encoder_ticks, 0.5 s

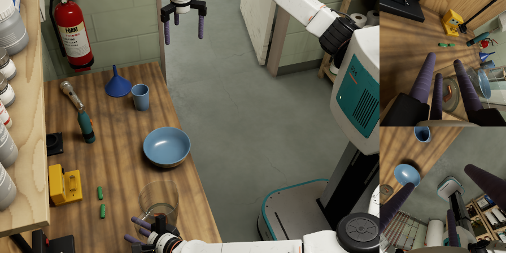R joints 122 59 83 87 48 144 152, 593 -393 356, 0 0 -100, 0 -100 0, 116. L joints 89 34 66 59 6 -33 -19, 882 131 85, 54 -73 -43, -18 -59 78, 45. Torso joints 785. Camera 861 642 1117, -18 -63 -76, -96 28 0
3432,2722,2996,3034,2596,3690,3780,116,3062,2430,2804,2714,2120,1676,1827,45,785

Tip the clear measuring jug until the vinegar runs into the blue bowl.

3431,2721,2996,3034,2596,3689,3780,116,3062,2429,2803,2713,2120,1677,1829,0,785
